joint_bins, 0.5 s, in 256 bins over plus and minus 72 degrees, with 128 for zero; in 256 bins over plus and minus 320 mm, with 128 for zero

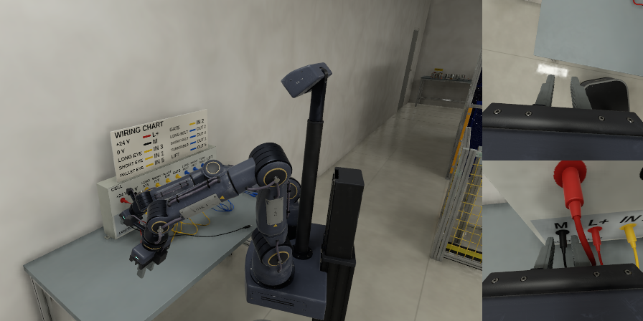R joints -10 84 32 40 -102 58 81, 777 -23 96, 68 -26 -69, -35 -94 0, 26. L joints 32 0 4 108 -4 47 -44, 405 395 249, 35 -9 -93, -25 -97 0, 26. Torso joints 530. Base. Camera -49 1029 890, 24 -90 -37, -96 -27 2

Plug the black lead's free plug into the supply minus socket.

126 102 130 182 127 145 159 61 111 130 143 146 111 128 135 59 128 128 128 128
